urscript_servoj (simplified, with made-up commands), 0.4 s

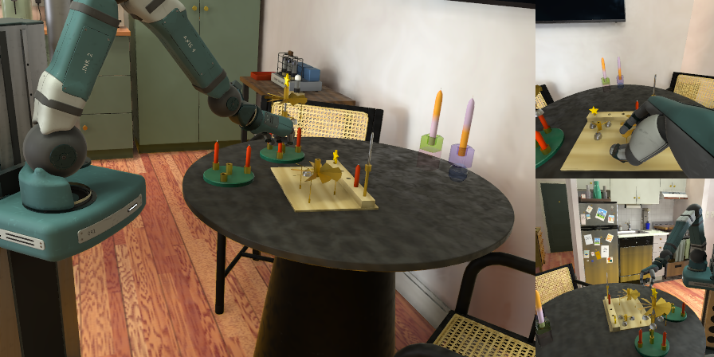R joints -56 15 126 -18 57, 344 492 889, -15 68 -72, 97 25 4, 12, tips 15 28 124, 15 66 126, 6 43 74. Torso joints 478. Base. Camera 781 -767 1296, -32 88 -36, 93 36 5
servoj([-0.9835, 0.2682, 2.2033, -0.3178, 0.9864])
rq_move(224)
set_thumb([0.015, 0.028, 0.124])
set_index([0.015, 0.066, 0.126])
set_middle([0.006, 0.043, 0.074])
set_torso([0.478])
set_base([0.000, 0.000, 0.0000])

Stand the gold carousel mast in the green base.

servoj([-0.8385, 0.3636, 2.0413, -0.2461, 0.9709])
rq_move(225)
set_thumb([0.016, 0.029, 0.125])
set_middle([0.006, 0.044, 0.074])
set_base([0.000, 0.000, 0.0002])
